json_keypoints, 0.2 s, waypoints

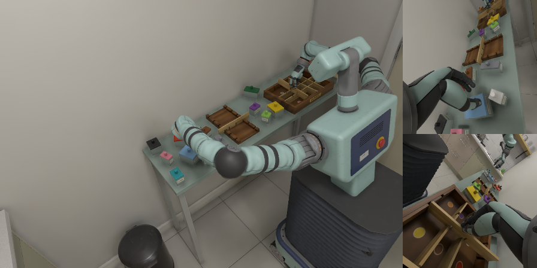R 517 -255 80, 4 0 -100, -2 100 0, 0, tips 12 37 104, 20 41 105, 6 44 105. L 459 423 143, 0 0 -100, -70 72 0, 26, tips 12 -20 105, 20 -59 105, 5 -58 106. Base. Camera -300 809 978, 65 -35 -68, -57 -81 -13
{"right": {"points": [512.4, -254.7, 200.3, 517.5, -264.7, 80.4, 517.1, -244.7, 80.4], "thumb": [11.9, 36.8, 104.4], "index": [20.1, 40.9, 105.2], "middle": [5.7, 43.7, 104.6]}, "left": {"points": [459.0, 423.1, 263.2, 442.8, 439.5, 143.3, 474.7, 406.7, 143.2], "thumb": [12.3, -20.1, 104.6], "index": [20.1, -58.5, 105.3], "middle": [4.9, -58.3, 105.7]}, "base": [0.0, 0.0, 0.000]}

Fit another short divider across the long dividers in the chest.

{"right": {"points": [515.8, -255.0, 209.0, 517.9, -264.4, 89.0, 517.6, -244.4, 89.0], "thumb": [13.0, 44.2, 102.2], "index": [18.6, 38.6, 104.3], "middle": [5.4, 41.1, 103.4]}, "left": {"points": [459.6, 423.1, 263.4, 443.4, 439.6, 143.5, 474.8, 406.6, 143.4], "thumb": [12.5, -20.5, 104.6], "index": [20.0, -59.2, 105.3], "middle": [4.9, -57.3, 105.6]}, "base": [0.0, 0.1, 0.000]}
